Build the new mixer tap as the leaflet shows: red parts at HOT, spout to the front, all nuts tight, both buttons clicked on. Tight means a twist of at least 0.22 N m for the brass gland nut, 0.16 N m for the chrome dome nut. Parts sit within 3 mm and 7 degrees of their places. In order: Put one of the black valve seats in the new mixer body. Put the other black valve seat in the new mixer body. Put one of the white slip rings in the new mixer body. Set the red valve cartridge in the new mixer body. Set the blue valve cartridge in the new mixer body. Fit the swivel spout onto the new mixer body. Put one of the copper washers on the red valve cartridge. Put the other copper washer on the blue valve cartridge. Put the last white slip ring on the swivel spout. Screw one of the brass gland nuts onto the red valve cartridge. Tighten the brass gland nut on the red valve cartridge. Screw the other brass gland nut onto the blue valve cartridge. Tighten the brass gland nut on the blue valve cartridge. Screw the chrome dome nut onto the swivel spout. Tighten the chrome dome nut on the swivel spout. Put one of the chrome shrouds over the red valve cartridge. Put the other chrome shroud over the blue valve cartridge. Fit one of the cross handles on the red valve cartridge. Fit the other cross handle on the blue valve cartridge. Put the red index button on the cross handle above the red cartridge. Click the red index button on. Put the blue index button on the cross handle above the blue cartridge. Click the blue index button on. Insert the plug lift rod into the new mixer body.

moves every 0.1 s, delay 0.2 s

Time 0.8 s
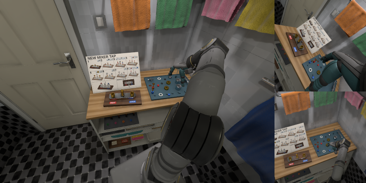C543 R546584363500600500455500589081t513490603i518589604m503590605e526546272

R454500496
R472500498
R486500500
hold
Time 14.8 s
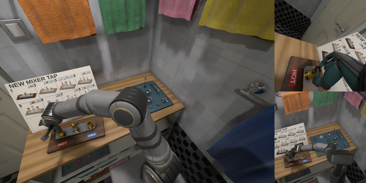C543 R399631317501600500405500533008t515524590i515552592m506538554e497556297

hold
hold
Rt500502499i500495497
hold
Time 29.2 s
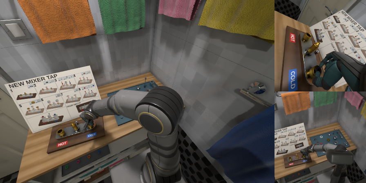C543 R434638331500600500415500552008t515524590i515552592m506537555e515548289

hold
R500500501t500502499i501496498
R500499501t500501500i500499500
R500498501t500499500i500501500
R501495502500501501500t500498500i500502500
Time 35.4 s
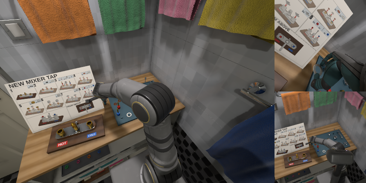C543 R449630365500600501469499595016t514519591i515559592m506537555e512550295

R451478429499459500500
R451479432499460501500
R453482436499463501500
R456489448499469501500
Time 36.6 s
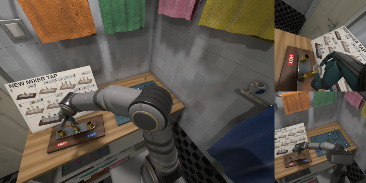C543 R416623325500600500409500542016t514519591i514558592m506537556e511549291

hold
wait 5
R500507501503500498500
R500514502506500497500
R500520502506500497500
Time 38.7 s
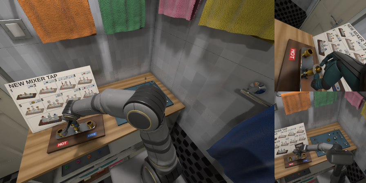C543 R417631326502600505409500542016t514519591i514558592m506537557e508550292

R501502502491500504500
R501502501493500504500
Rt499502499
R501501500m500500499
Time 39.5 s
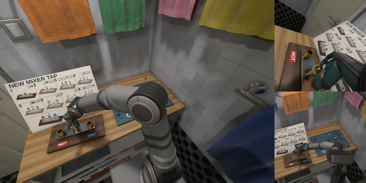C543 R417632326497600495409500542016t513519591i514558592m506537556e510551296

Rt500501499
Ri500497499
Rm500500501
Ri500498500
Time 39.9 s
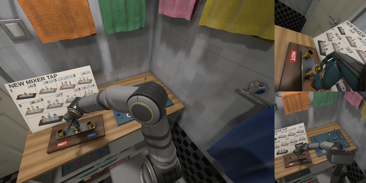C543 R417632325497600495409500542016t513519591i514558592m506537556e510551296

R500498500t500500501i501500500m500500499
R500497500t500499500i500501500m500500499
R500495500t500498500i500502499
R501490501t499496500i499505500m500500502
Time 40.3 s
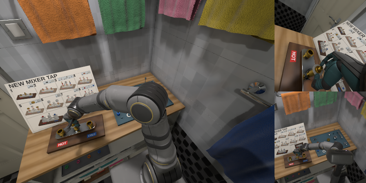C543 R417632325497600495409500542016t513519591i514559592m506537556e510551296

R501483501t499491500i499509500m500500504
R501477501t499493500i499508500m500500505
R501477501
R501481500t500499500m500500503
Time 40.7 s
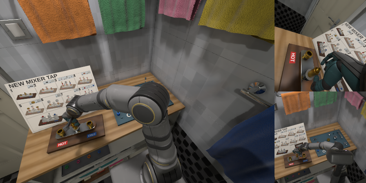C543 R417628325497600495409500542028t512511591i513567592m506537559e511550295

hold
hold
R500498501
hold
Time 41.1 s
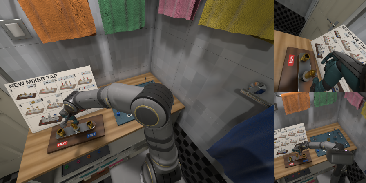C543 R417623325497600495409500542030t512510591i513569591m506537562e512550294

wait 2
Rt501498502i500503504m499500503
Rt502493509i501509511m499504519
Rt503486512i504516512m499523536
Rt500483510i506516508m500544538
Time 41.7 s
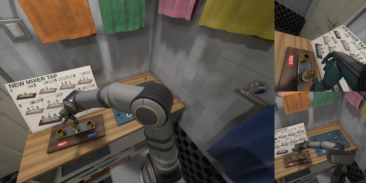C543 R417623325497600495409500542032t513509592i513571594m505536564e512550294

Rt500487504i505507503m499547523
Rt499494500i504503500m502531506
Rt499497499i502501500m501516500
hold
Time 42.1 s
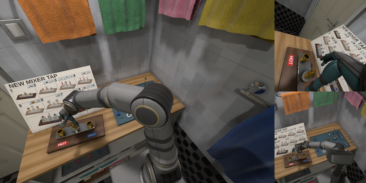C543 R417623325497600495409500542080t514492604i519588605m504580606e512550294

hold
hold
R514500510500504499500t500507501i500498501m500497500
R528500521501509499500t500513501i500492501m500491500
R547499535501515499500t500516501i500488501m500488500
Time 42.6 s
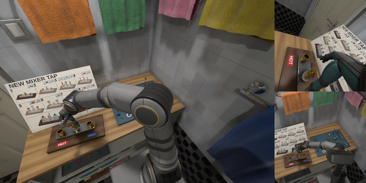C543 R417623325497600495409500542081t513490603i520589604m505590606e512550293

R559499544501519499500t500513500i500488500m500489500
R567499549501522499500t500513500i500490500m500489500
R570500551501523498500t500507500i500489500m500488500
R570499551502523498500t500508500i500489500m500488500
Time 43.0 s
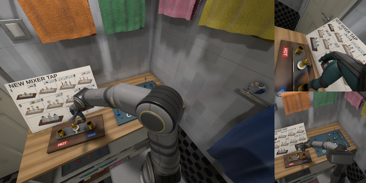C543 R431623336498600496417500556057t513507604i520576605m505577606e518547286

R570499551502523498500i500501500m500500499
R567501549502522498500t500510499i500500499m500500499
R562503546501520498500t500501500i500496500m501496500
R551508541501516498500t500500499i500495500m500496500
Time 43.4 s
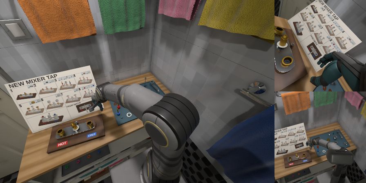C543 R450623351498600498431500573039t513515604i520566606m505566605e519546281

R539512535501512499500t500497500i500499500m500499500
R524515525501507499500t500499500i500499500m500499500
R512515517t500504500i500498500m500498500
R504511509t500499500i500498500m500498500
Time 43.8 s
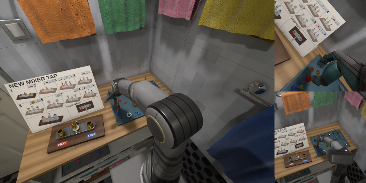C543 R468625366500600500448500585036t513517604i520565605m505565605e521546284

Rt500502500
Rt500498500m500499500
hold
hold
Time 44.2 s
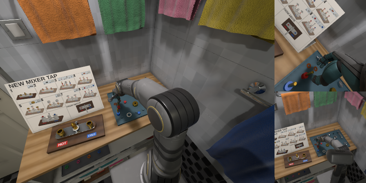C543 R470629369500600500450500586033t513518604i520563605m505563605e521547287

R500509500
R499518500
R499528500
R499532501
R500534500
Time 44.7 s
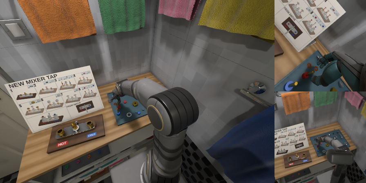C543 R470631369500600500449500586034t513516604i520563605m505562605e521547288

R500533500
R500528500
R500520500
R500511501
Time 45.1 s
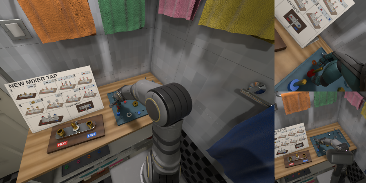C543 R470643369500600500449500586034t513516604i520563605m505562605e520549295

hold
hold
hold
hold
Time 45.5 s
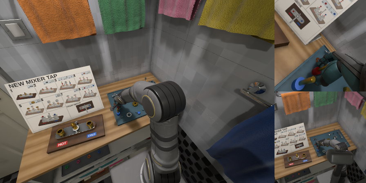C543 R470647369500600500449500586034t513516604i520563605m505562605e519550297

Rt500504500i500495500m500495500
hold
Ri500495500m500495500
Rt500503500i500495500m500495500
Ri500495500m500495500
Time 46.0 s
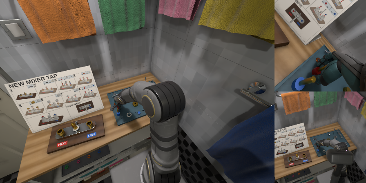C543 R470647369500600500449500586027t513519604i520559605m505558605e519550297

Rt500503500i500495500m500495500
Rt500503500i500494500m500495500
Rt500503500i500494500m500495500
Rt500499500i500494500m500495500
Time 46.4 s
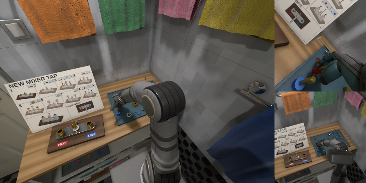C543 R470647369500600500449500586017t513522604i520552606m505552605e519550297

Rt500503499i500498499m500499499
Rt501511497i499496498m500497498
Rt502519495i498494497m500495497
Rt502519494i498492496m500493496
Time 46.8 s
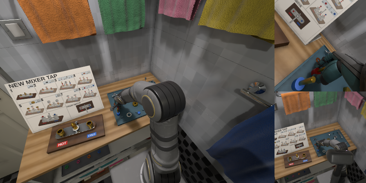C543 R470647369500600500449500586015t513522604i520549605m505550605e519550297

Rt501518494i498490496m499491496
hold
Rt501517495i498490497
hold
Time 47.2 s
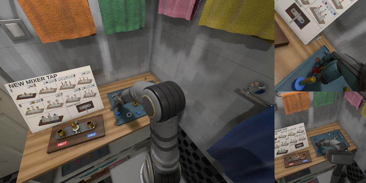C543 R470647369500600500449500586013t513525604i520550605m505550605e519550297

hold
R498486499500498500500
R492474496500495500500
R474466487500491500500
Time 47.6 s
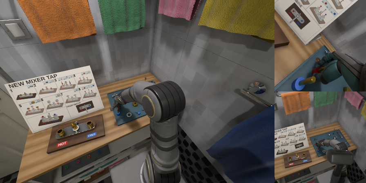C543 R470647369500600500449500586013t513524604i520549605m504549605e519550297

R455467476500487500500
R439472468499484500500
R432476464499483500500
R430479463499483500500
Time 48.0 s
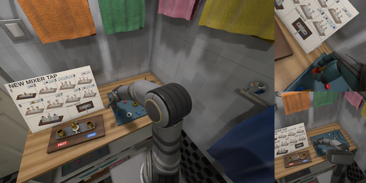C543 R459636363500600500439500579013t513524604i520549605m504549605e520548292

R429480463500483501500e488504510
R430480462500483501500
R431480461500483501500
R434480457500483500500
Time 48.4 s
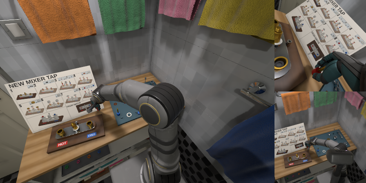C543 R439630352501600500427500568013t513524604i520549605m504549605e517549293

R437480453500483500500
R442480447500483501500
R448481442500483501500
R454486441499484501500
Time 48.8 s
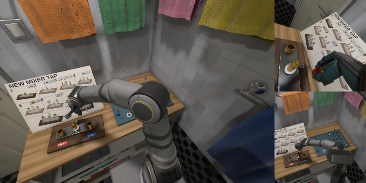C543 R416623336501600500414500551013t513524604i520549605m504549605e509552298

R461494446500485500500
R471509464499488500500
R481521485500492500500
R489525501
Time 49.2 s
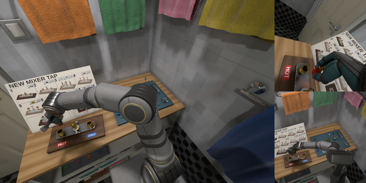C543 R402620318501600500407501536013t513524604i520549605m504549605e503554298

R494521507500498501500
R497512506
hold
hold
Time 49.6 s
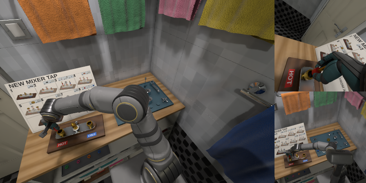C543 R399627318500600500405500533013t513524604i520549605m504549605e499557301

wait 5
R501498501
hold
Rt501518494m500492497
hold
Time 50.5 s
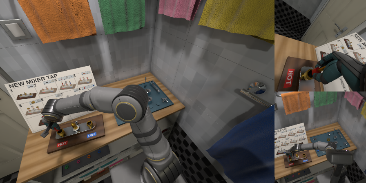C543 R399628319500600500405500532013t513524604i520549605m504549605e499557301

hold
hold
hold
hold
